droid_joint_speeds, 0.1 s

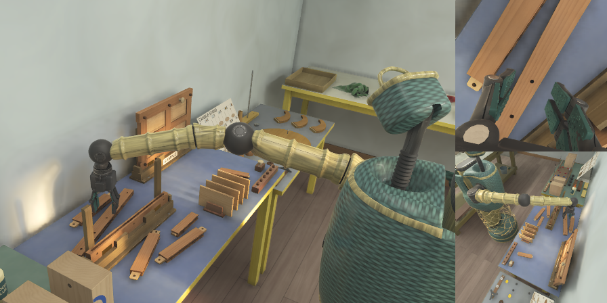R joints 99 -6 56 35 124 79 99, 989 103 76, 0 0 -100, -90 -44 0, 59. Torso joints 529. Base. Camera 88 1049 995, 36 -81 -46, -89 -45 8

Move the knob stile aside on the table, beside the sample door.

[-0.05, -0.04, -0.04, -0.10, 0.04, 0.00, 0.50, 0.47, 0.000, 0.000, 0.000, 0.00]
